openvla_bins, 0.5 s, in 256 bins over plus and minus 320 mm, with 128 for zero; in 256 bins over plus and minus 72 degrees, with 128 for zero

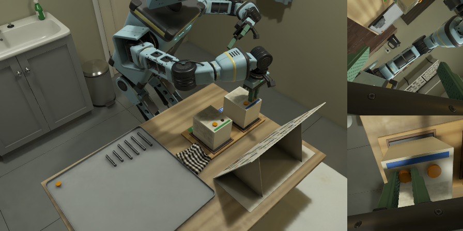R 350 -80 1328, 3 72 70, -75 48 -45, 20. L 306 -369 1481, -51 74 -44, 35 -29 -89, 110. Base. Camera 1029, -4 -72 -69

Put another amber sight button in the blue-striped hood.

128 129 129 128 128 128 73 128 128 128 128 128 128 255 128 128 128
